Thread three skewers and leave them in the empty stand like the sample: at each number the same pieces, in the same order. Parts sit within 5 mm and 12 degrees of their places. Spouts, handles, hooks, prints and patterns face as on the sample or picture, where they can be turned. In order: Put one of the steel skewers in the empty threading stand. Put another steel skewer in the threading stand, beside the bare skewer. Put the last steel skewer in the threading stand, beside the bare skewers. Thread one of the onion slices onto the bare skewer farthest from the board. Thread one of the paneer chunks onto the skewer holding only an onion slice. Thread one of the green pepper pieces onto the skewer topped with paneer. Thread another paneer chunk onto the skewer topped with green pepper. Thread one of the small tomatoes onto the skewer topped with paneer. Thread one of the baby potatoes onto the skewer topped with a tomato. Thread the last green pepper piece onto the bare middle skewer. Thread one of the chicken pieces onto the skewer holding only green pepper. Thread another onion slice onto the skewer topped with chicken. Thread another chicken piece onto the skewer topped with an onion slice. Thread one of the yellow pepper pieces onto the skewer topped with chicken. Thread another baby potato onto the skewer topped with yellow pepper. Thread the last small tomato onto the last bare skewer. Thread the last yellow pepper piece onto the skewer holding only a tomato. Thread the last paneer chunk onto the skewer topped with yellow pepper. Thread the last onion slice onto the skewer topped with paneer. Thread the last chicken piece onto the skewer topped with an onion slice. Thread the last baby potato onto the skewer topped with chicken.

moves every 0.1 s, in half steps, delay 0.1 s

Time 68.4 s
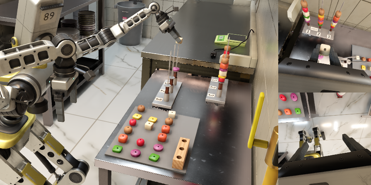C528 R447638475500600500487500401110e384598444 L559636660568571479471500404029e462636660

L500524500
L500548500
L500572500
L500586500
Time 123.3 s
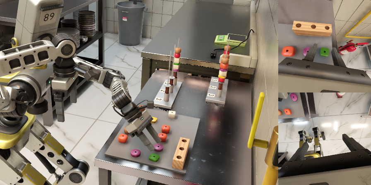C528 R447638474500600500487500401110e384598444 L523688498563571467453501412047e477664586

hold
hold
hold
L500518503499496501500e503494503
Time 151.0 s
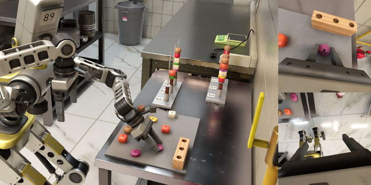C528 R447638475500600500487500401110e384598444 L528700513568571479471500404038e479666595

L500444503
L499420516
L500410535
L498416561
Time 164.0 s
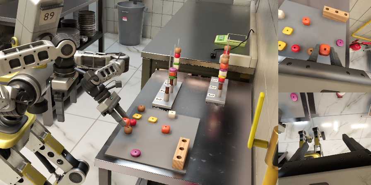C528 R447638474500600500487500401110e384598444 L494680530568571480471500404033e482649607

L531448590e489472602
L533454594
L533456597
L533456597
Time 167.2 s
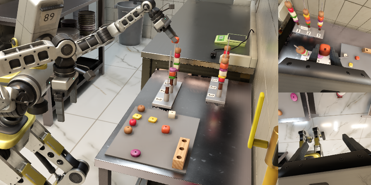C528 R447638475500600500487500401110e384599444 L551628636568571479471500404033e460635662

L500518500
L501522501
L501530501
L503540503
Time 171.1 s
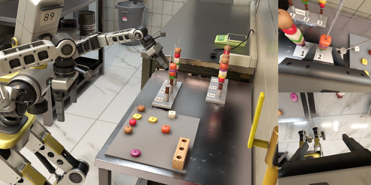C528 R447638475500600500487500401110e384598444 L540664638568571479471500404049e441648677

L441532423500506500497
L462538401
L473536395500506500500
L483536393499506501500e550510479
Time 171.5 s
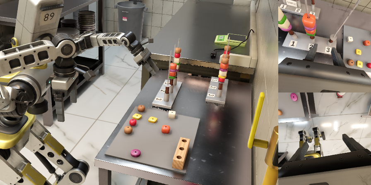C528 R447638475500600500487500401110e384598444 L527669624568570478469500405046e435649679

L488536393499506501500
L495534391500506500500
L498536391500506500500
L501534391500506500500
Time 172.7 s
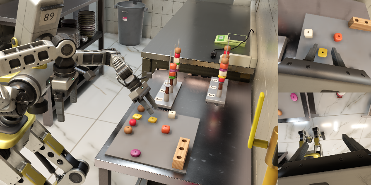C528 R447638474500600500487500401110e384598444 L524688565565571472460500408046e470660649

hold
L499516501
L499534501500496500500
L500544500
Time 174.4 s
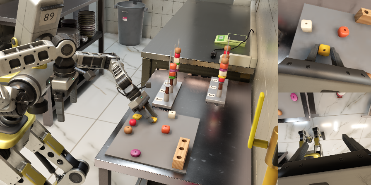C528 R447638475500600500487500401110e384598444 L524700565566570473462500408040e468666649

L500500500500500500497
hold
L500500500500500500497
hold
hold
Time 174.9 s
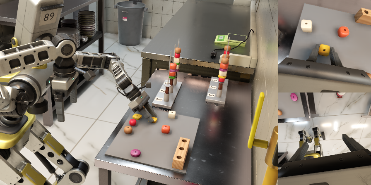C528 R447638475500600500487500401110e384598444 L524700565566570473462500408034e468666649

L500496500500500500497
L500476500
L499450501
L499426510
L499412521500498500500e502452513
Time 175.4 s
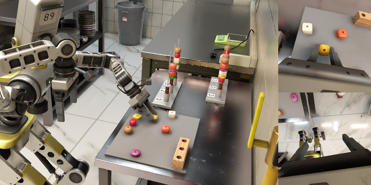C528 R447638475500600500487500401110e384598444 L524695565565571473462500408033e469664649

L500410541
L499418559500498500500
L498428575500498500500
L498436584500496500500
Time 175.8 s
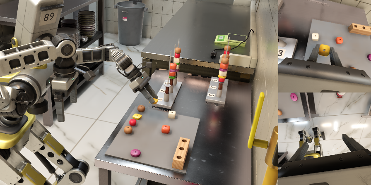C528 R447638475500600500487500401110e384598444 L524676573566570474463500407033e467654655

L498440586
L498440586500496500500
L501440586
L506440588501496501500
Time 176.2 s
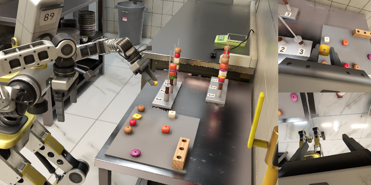C528 R447638475500600500487500401110e384598444 L524663591567570475465500406033e457649666

L511442587501496501500
L517440584500496500500
L521440583500496500500
L528440581500496500500
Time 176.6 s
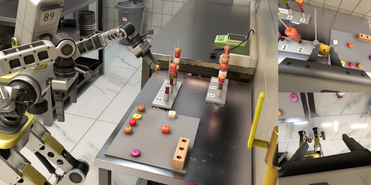C528 R447638475500600500487500401110e384598444 L526650610567571477467500405033e449646672

L532440580500496500500
L538440577e505476494
L542444572500496500500e514472488
L542448567e522478482
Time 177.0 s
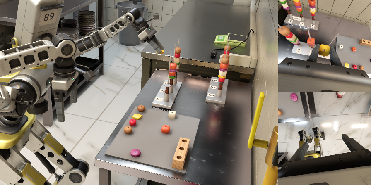C528 R447638475500600500487500401110e384599444 L532639625567571478469500405033e449642672

L535458550
L527470536
L515482519501498499500
hold
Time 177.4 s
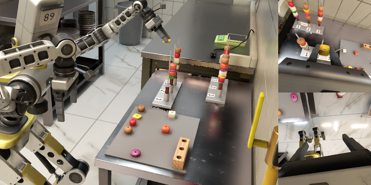C528 R447638475500600500487500401110e384598444 L540628638567571479470499404033e453638668

hold
L500502500
hold
hold
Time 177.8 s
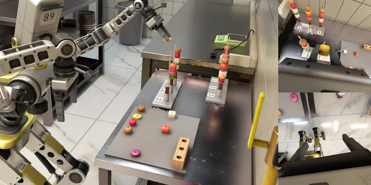C528 R447638475500600500487500401110e384598444 L541627639568571479471500404033e454637668

L529502492500500500497
L553504484
L552508483
L531508491
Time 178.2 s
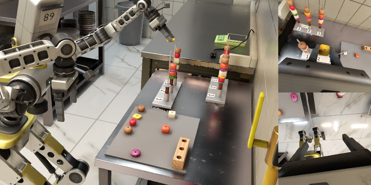C528 R447638475500600500487500401110e384598444 L547628637567571479471500404033e458636664

L514510497
L506514500
L501518501
L499520501
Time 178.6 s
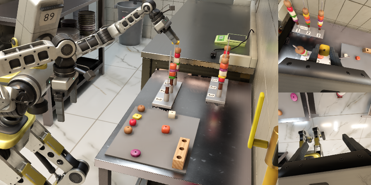C528 R447638475500600500487500401110e384598444 L551630636568571480471500404033e460637662

L500524500
L501534501
L503534503
hold
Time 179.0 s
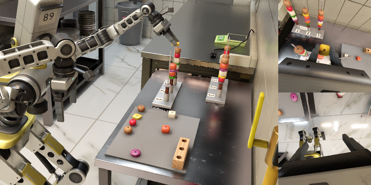C528 R447638474500600500487500401110e384598444 L551632636569569479471500404033e458639664

hold
hold
L501510501502500504492
L501502501502500504510
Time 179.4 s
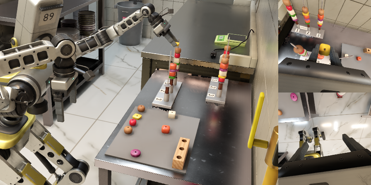C528 R447638474500600500487500401110e384598444 L551633636569569479471500404033e458639664

L503500500502500504500
hold
hold
hold
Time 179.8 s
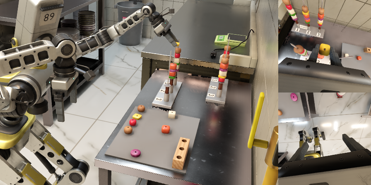C528 R447638475500600500487500401110e384598444 L551633636568571480471500404043e459638663

hold
L500498500499502499500
L500488500495506487500
L500476500492512476500
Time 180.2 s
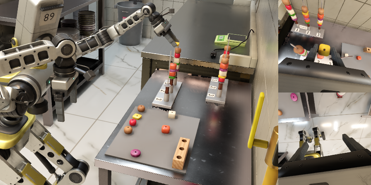C528 R447638474500600500487500401110e384598444 L551633636568570478470500405043e459638663

L500474500491516472500
L501478499489518471492
L503488497488518472500
L503494497486516474492
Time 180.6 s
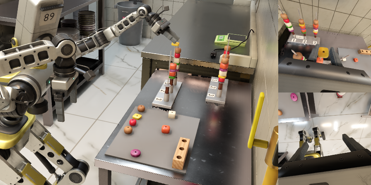C528 R447638475500600500487500401110e384598444 L551628636578552465459500409035e454642668

L503498497486516474500
L503498497485516472492
L500498497485518472500
L499500499484518474497
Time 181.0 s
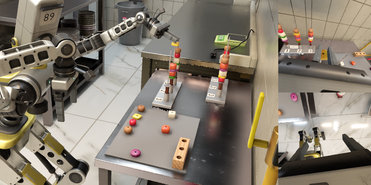C528 R447638475500600500487500401110e384598444 L552627635581532451448500414019e448648672

L499502499482516475500
L499504501484514476500
L499508501490510485500
L500512500
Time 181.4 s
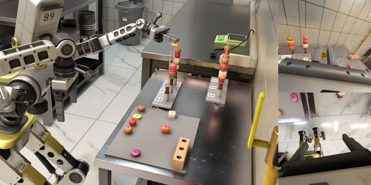C528 R447638475500600500487500401110e384598444 L551628635579512440439500421016e444653675

L501516499
L504520498
L503536500
L503554500
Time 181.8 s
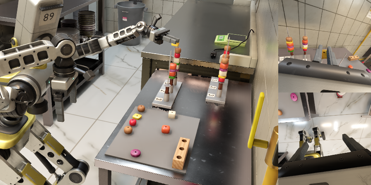C528 R447638474500600500487500401110e384598444 L551629635579508439439500421016e443655675

L506578500
L507590498
L506596497
L503596497
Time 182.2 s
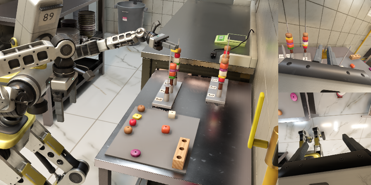C528 R447638474500600500487500401110e384598444 L551639635579507439439501421016e440658676

L503596497
L503592497
L504582496
L503566497
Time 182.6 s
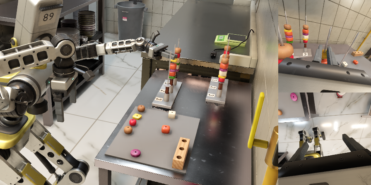C528 R447638474500600500487500401110e384598444 L551651636579507439439501421016e438662676

L503550497e496498502
Le499496501
hold
hold
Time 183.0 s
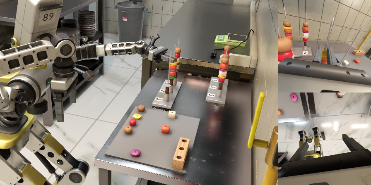C528 R447638474500600500486500401110e384598444 L551654635579507439439501421016e437663676

L499514499
L496498499503502508530
L496494499503500506500
hold
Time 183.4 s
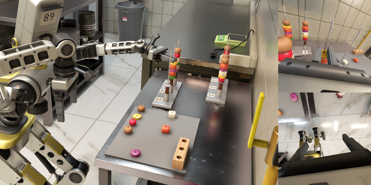C528 R447638475500600500487500401110e384599444 L551654635579509439439500421033e437662677

L499498499
hold
hold
hold
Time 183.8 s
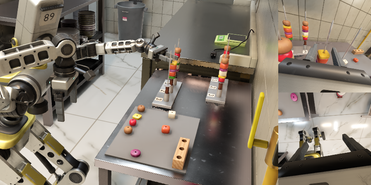C528 R447638475500600500487500401110e384598444 L551653635579510439439500421046e437661677

hold
hold
L482496513504500507500
L463492528509500514500
L453490535516500521500
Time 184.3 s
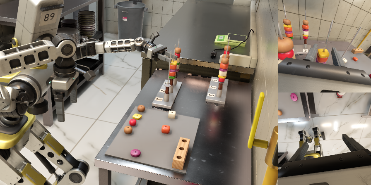C528 R447638475500600500487500401110e384598444 L548653637578514440439500421046e436659678

L451496531521502528500
L448500520522500529500
L448506503522498529500
L453516477522496529500
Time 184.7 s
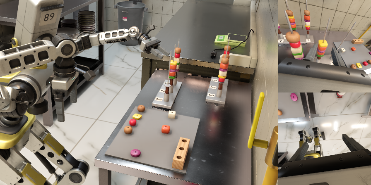C528 R447638475500600500487500401110e384598444 L538652643574537443439500421046e429651681

L459522456521494528500
L464530433518492525500
L466534416516492526500
L466538408516492526500
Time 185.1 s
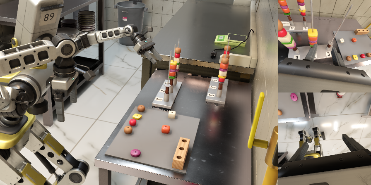C528 R447638475500600500487500401110e384598444 L529657632567559454443500418046e428649681

L466536405513490524500
L466534402509490514500
L469532402503490506500
L469532402500488500500
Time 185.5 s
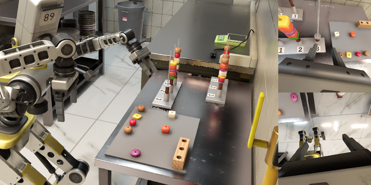C528 R447638475500600500487500401110e384598444 L521665611561571464448501414046e439654677

L469532402499488499500
L467532401499490501500
L469532402499490501500
L469530402500488500500e573526434
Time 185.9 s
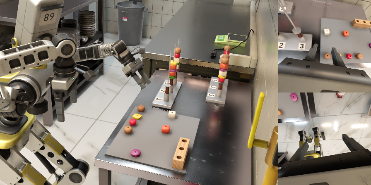C528 R447638475500600500487500401110e384598444 L514671590563571469456500410046e450660670

L467532401500488500500e574526421
L467532401500490500500e571524413
L469532402499490501500e565526402
L467530403499490501500
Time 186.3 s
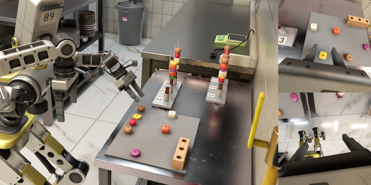C528 R447638475500600500486500401110e384598444 L507678569566571474463500407046e466665653

L466532402500492500500e549510395
L467532403500492500500e545482402
L472528410500494500500e538462410
L477522429500496500500e527460427
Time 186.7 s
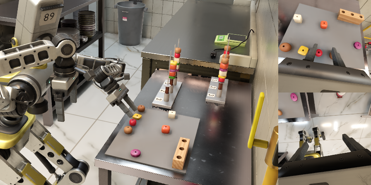C528 R447638475500600500487500401110e384598444 L500685549567571478469500405046e477667631

L481516447e517470444
L491510472e508484471
L497504492499500501500e501496490
L500500500e500498500
